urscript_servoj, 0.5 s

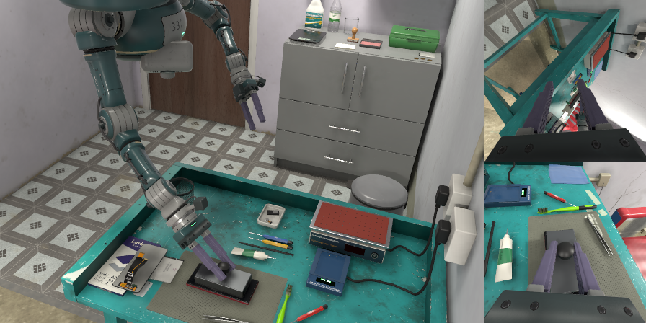R joints 14 10 27 51 45 -21 129, 446 -390 750, 79 -17 -59, -22 -98 0, 28. L joints 17 67 -62 115 29 -13 -48, 330 150 858, 56 -56 -61, 65 -16 74, 42. Torso joints 593. Camera 718 -1079 1497, -28 80 -52, 93 35 4
servoj([0.2484, 0.1788, 0.4783, 0.8858, 0.7843, -0.3669, 2.2510]) # right
rq_move(167) # right
servoj([0.2940, 1.1730, -1.0785, 2.0002, 0.4982, -0.2308, -0.8337]) # left
rq_move(121) # left
set_torso([0.593])

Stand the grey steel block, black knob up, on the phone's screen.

servoj([0.2540, 0.1872, 0.4703, 0.8643, 0.8091, -0.3576, 2.2339]) # right
rq_move(100) # right
servoj([0.2953, 1.1733, -1.0801, 1.9989, 0.4994, -0.2292, -0.8345]) # left
